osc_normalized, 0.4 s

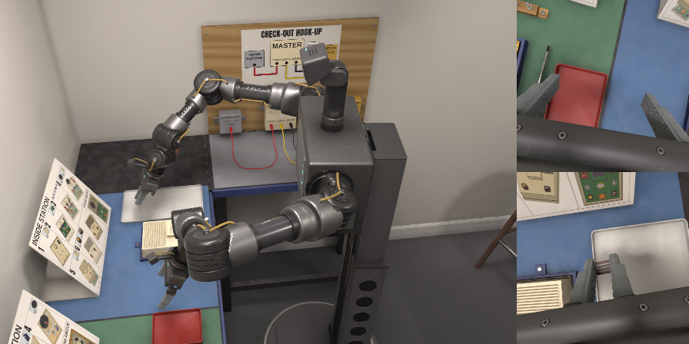R 704 -176 95, 51 12 -85, 22 -98 0, 19. L 547 283 154, 47 6 -88, 13 -99 0, 110. Base. Camera 276 1252 1382, -1 -78 -63, -100 1 0

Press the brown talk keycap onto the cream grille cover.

[-0.499, 0.213, 0.001, 0.002, 0.007, -0.069, 1.00, 0.000, 0.000, 0.000, 0.000, 0.000, 0.000, -1.00, 0.000, 0.000, 0.000]
